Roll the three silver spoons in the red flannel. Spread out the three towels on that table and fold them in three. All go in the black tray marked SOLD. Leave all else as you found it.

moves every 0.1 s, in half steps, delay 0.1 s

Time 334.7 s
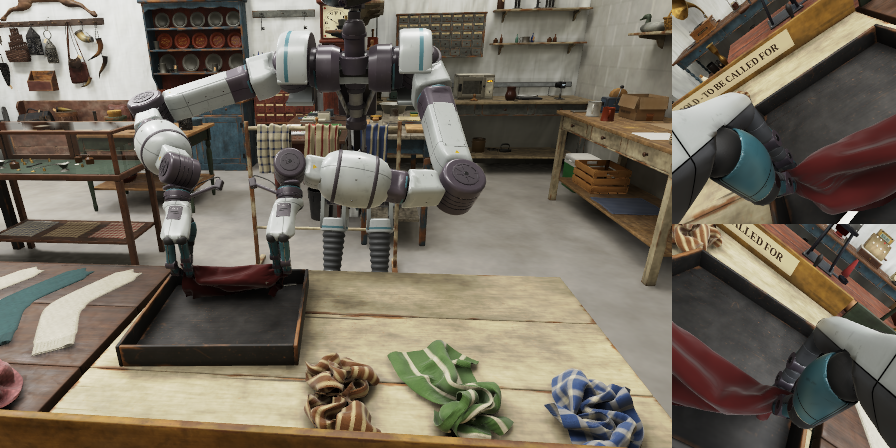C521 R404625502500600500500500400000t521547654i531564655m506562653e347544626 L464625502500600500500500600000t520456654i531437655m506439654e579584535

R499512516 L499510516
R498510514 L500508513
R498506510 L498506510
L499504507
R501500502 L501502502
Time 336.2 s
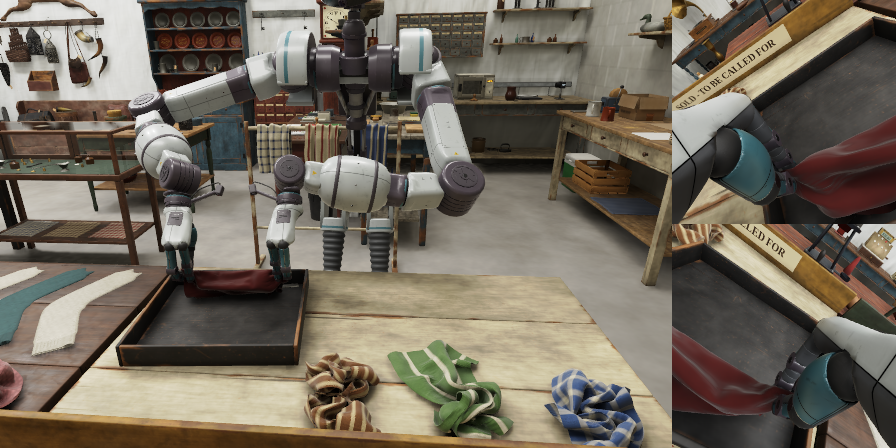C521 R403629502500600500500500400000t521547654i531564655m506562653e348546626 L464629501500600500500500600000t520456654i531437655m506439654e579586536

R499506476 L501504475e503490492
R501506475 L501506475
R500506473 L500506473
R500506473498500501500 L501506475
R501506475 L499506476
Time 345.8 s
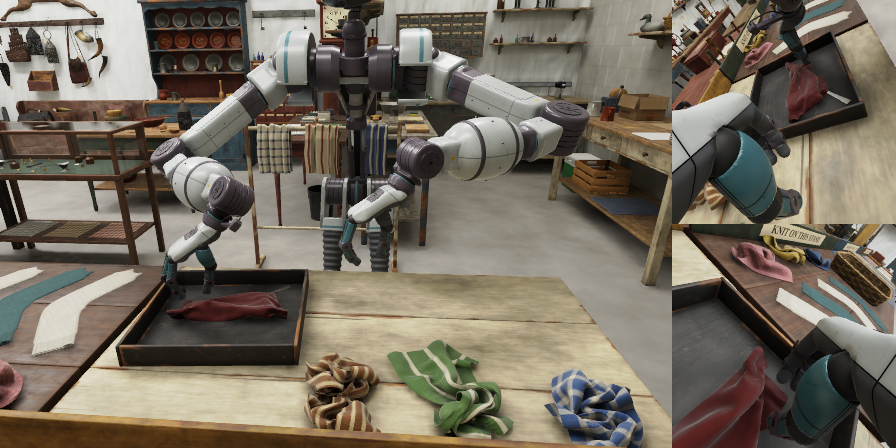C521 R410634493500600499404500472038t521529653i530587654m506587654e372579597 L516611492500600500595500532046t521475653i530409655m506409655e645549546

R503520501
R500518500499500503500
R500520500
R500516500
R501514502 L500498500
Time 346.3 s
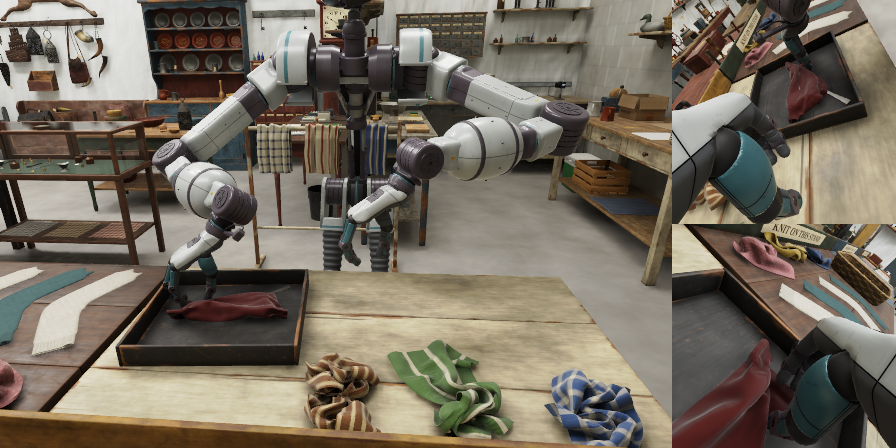C521 R410639493498600500404498472038t521529653i530587654m506587654e374580597 L516611492500600500595500532046t521475653i530409655m506409655e644549546

R501512502
hold
R500504500
hold
R500504500499500503500
hold
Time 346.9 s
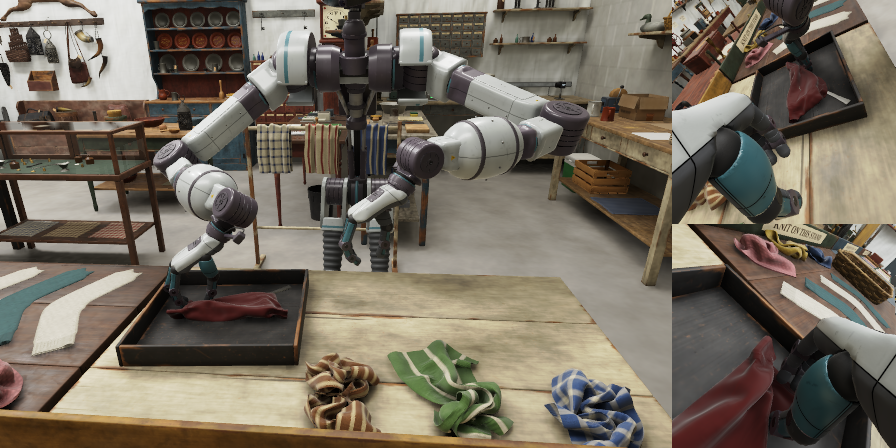C521 R410641493498600499404498472038t521529653i530587654m506587654e374581597 L516611492500600500595500532046t521475653i530409655m506409655e645549546

hold
Rt500502500i500499500m500499500
Rt500505500i500495500m500496500
hold
R497504499t500505500i500495500m500496500
Rt501505500i500495500m500496500
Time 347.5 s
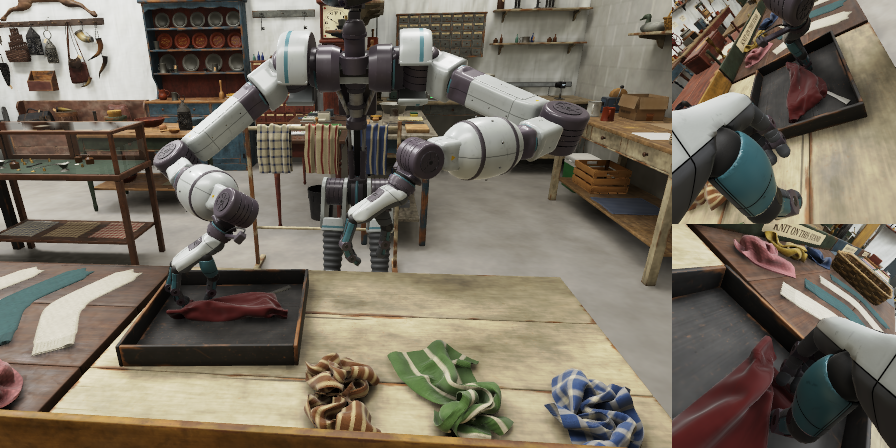C521 R410641493498600499404498472032t521531653i530583655m506584654e374581597 L516611492500600500595500532046t521475653i530409655m506409655e645549546

Rt501505500i500495500m500496500
Rt501505500i500495500m500496500
Rt500505500i500495500m500496500
Rt500505500i500495500m500496500
Rt500505500i500495500m500496500
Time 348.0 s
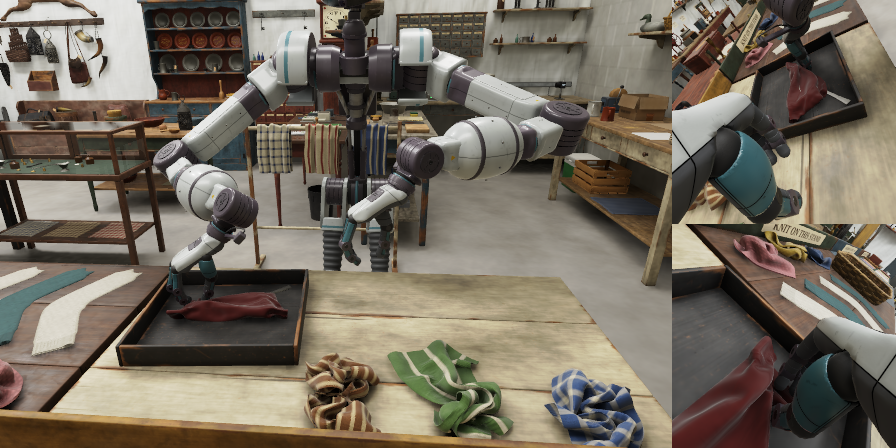C521 R410641493498600499404497472019t521537654i530575655m506578654e374581597 L516611492500600500595500532046t521475653i530409655m506409655e644549546

Rt500506500i500495500m500496500
Rt500506500i500495500m500495500
Rt500506500i500495500m500495500
Rt500506500i500494500m500495500
Rt500506500i500494500m500495500
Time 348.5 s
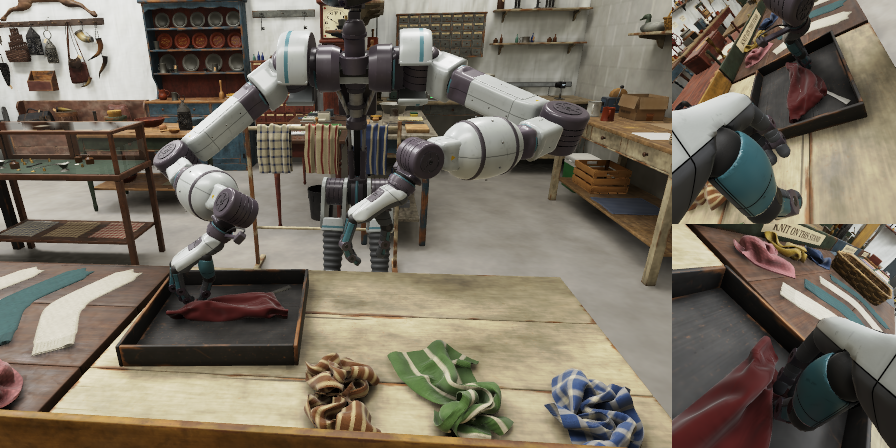C521 R410641493498600499404497472005t521545654i530568655m506571654e374581597 L516611492500600500595500532046t521475653i530409655m506409655e645549546

Rt500506499i500494499m500495500
Rt500507499i500495499m500495500
Rt501504499m500495500
Ri499497499m500495500
Rt501508498i499494498m500499499
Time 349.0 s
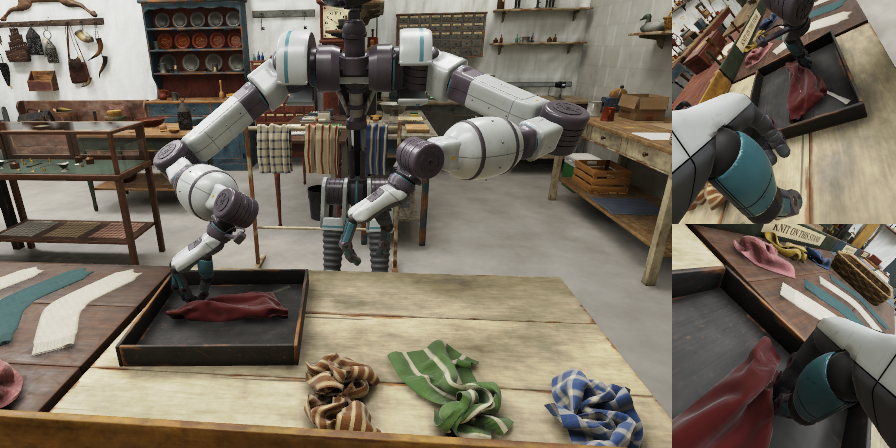C521 R410641493497600499404497472000t521547654i531565656m506565655e374581597 L516611492500600500595500532046t521475653i530409655m506409655e645549546

Rt502515495i499490496m500498498
Rt502522493i499486495m501496497
Rt503523492i499485494
hold
R497504499
hold
R496504500
hold
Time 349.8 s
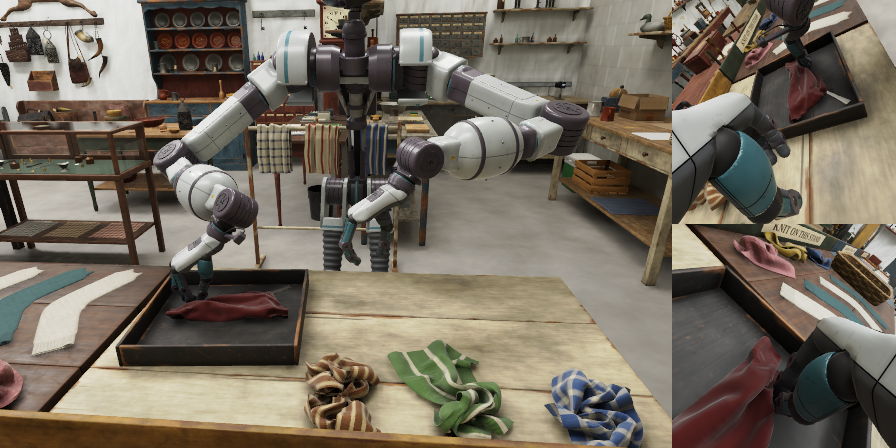C521 R410641493497600499404497472000t521549654i530565656m506563654e374581597 L516611492500600500595500532046t521475653i530409655m506409655e645549546

R496504500
hold
R497504499
R497504499
R495504498
hold
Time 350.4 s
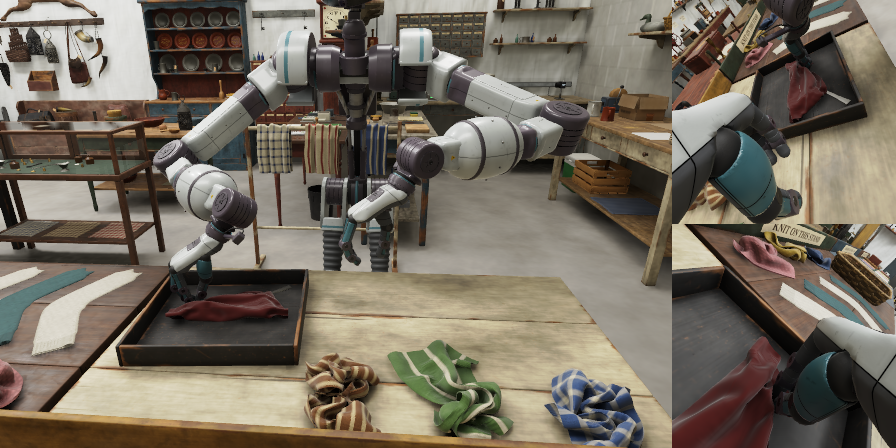C521 R409641493497600499404497472000t521549654i530565656m506563654e374581597 L516611492500600500595500532046t521475653i530409655m506409655e645549546

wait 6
R498502501
R497500499
R499496498
R501490497501498497500
R504484498
R502480499500498500500
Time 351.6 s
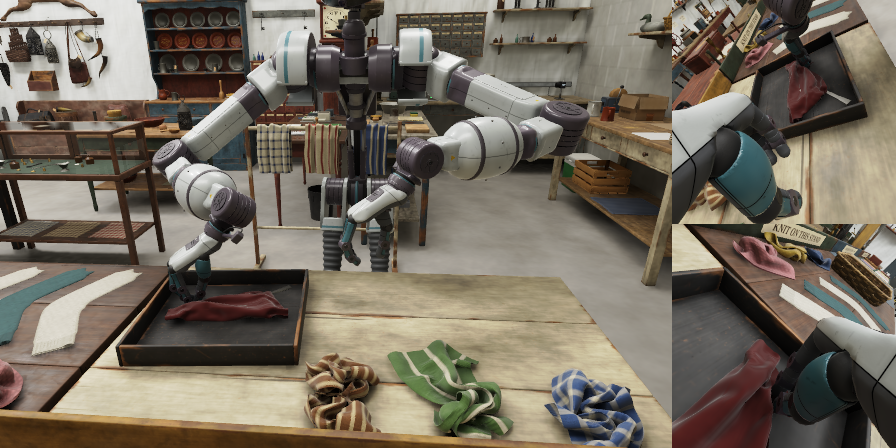C521 R409640493498600499404498472000t521549654i530565656m506563654e373580597 L516611492500600500595500532046t521475653i530409655m506409655e645549546

R504478498500498500500
R503476496501498497500
R503476496501496497500
R503478496
R504480498500498500500e493488495
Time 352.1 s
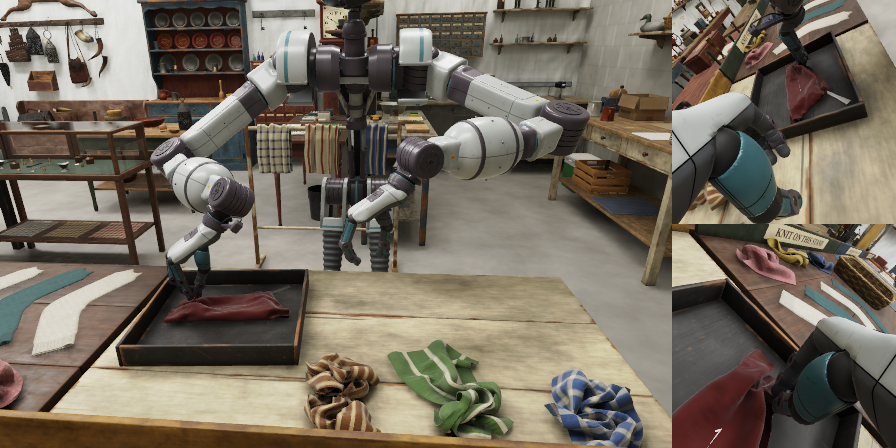C521 R410634492499600500405499469000t521549654i530565656m506563654e372578597 L516611492500600500595500532046t521475653i530409655m506409655e645549546

R504482498502498499500
R501486497501498497500
R501492497
R500498500
hold
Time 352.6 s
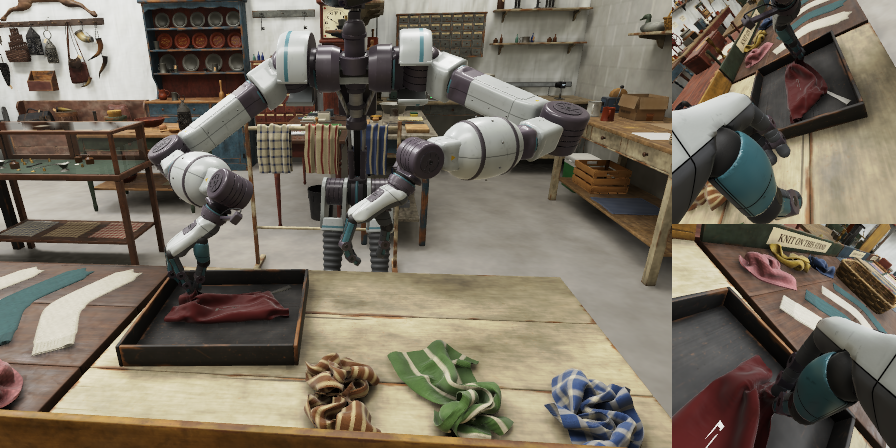C521 R410630492500600500405500468000t521549654i530565656m506563654e371576596 L516611492500600500595500532046t521475653i530409655m506409655e645549546

hold
R502496499500496500500
R503490496500494500500
R503484496500492500500
R503482496500490500500
R504480494500490500500
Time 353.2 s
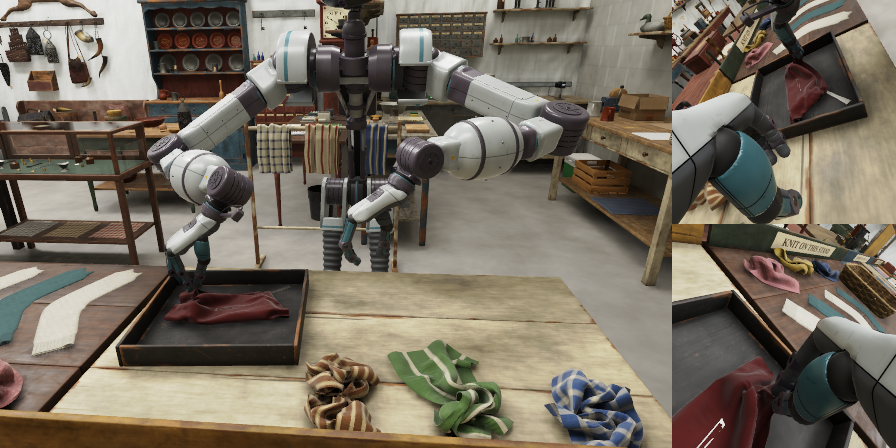C521 R411628491500600500407500464000t521549654i530565656m506563654e370575596 L516611492500600500595500532046t521475653i530409655m506409655e645549546

R504480494500490500500
R505478493500488500500
R506478495500486500500
R505476493500486500500
R505474493500486500500
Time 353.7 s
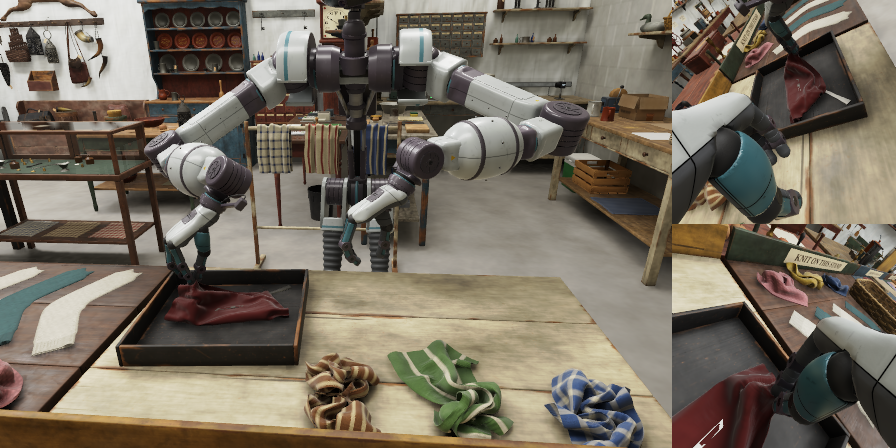C521 R412622489500600500411500454000t521549654i530565656m506563654e369573596 L516611492500600500595500532046t521475653i530409655m506409655e645549546

R505472493500486500500
R505474493499486498500
R505474493499486498500e489480501
R505474493500486500500e488478499
R505474493500486500500
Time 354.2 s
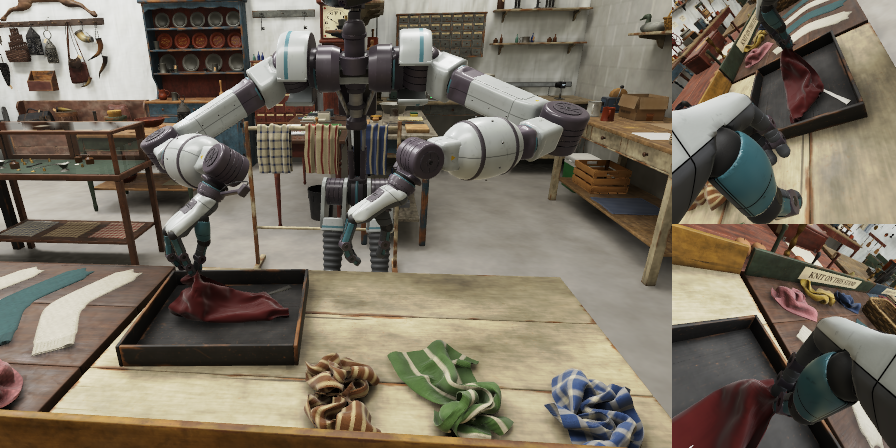C521 R414615488500600500418500443000t520549654i530565656m506563654e366568596 L516611492500600500595500532046t521475653i530409655m506409655e645549546

R506476495500486500500
R505476493500486500500
R503476492499486498500
R504478494499488498500
R505478496500490500500
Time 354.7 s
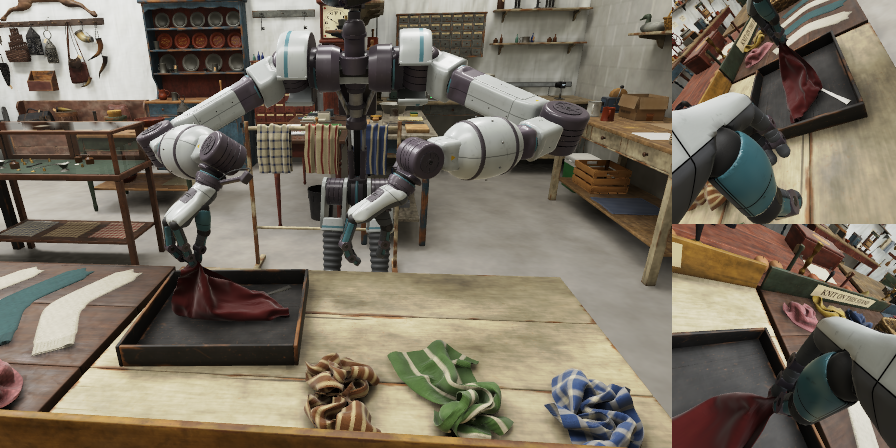C521 R415608486500600500427500432000t520549654i530565656m506563654e364565596 L516611492500600500595500532046t521475653i530409655m506409655e645549546

R505482496500490500500
R505484496500490500500
R503486496500492500500
R503488496500494500500
hold
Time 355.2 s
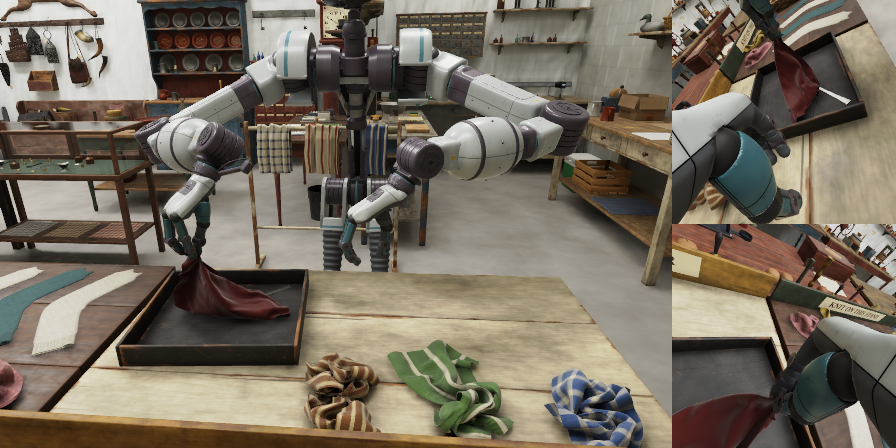C521 R416603484500600500433500426000t520549654i530565656m506563654e363562596 L516611492500600500595500532046t521475653i530409655m506409655e645549546

hold
hold
hold
hold
hold
R502494499500498500500
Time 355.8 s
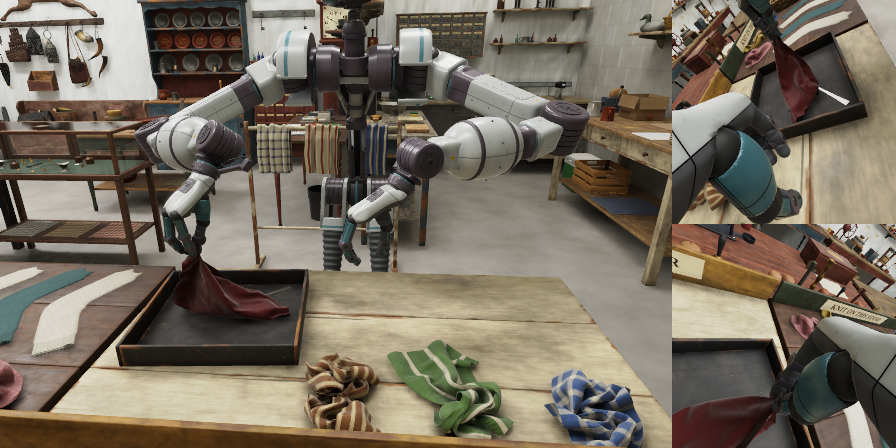C521 R416603484500600500434500425000t520549654i530565656m506563654e363562596 L516611492500600500595500532046t521475653i530409655m506409655e645549546

R504488498500496500500
R505482496500494500500
R506482495500494500500
R509480496500494500500
R509478496502492499500
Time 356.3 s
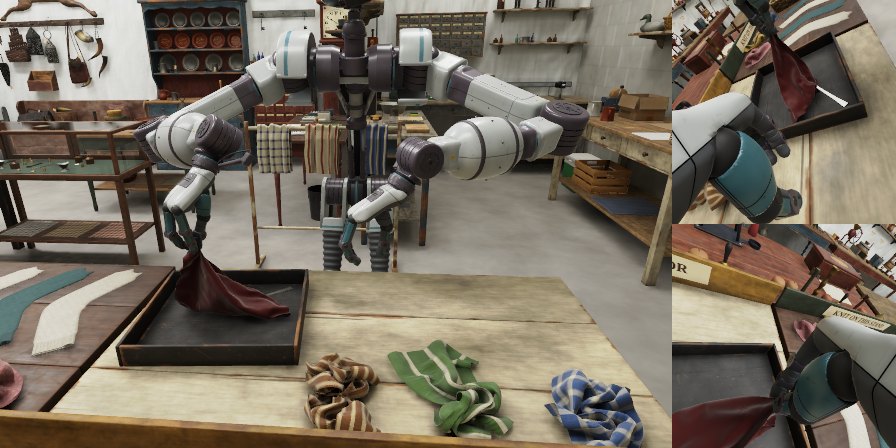C521 R418599483500600500437499422000t520549654i530565655m506563654e363561595 L516611492500600500595500532046t521475653i530409655m506409655e645549546

R509476496502492499500
R508476494500492500500
R508474494500492500500
R509474496499492498500e497484493
R511474495499492498500
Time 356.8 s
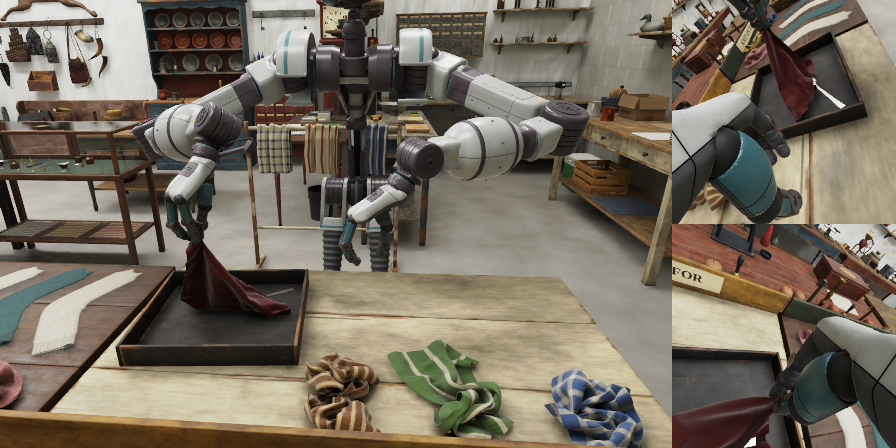C521 R420592482500600500444500417000t520549654i530565655m506563654e363559593 L516611492500600500595500532046t521475653i530409655m506409655e645549546

R509474496500490500500
R509474496500490500500
R509476496500492500500
R508476494500494500500
R508478494500494500500
